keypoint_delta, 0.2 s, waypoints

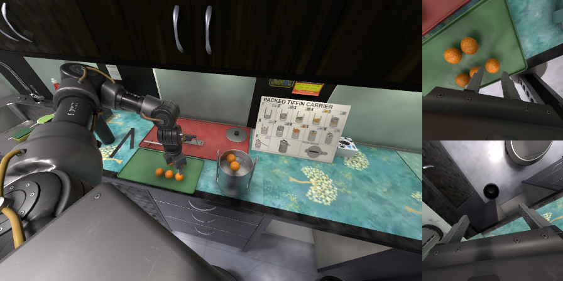R 605 330 -108, 0 100 0, -84 0 54, 110. L -149 576 411, 0 100 0, 59 0 -81, 39. Base. Head 33 44. Camera 658, 0 69 72, 100 0 0

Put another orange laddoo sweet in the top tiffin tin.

R500500500 L500512500506500493495500507 B500500500
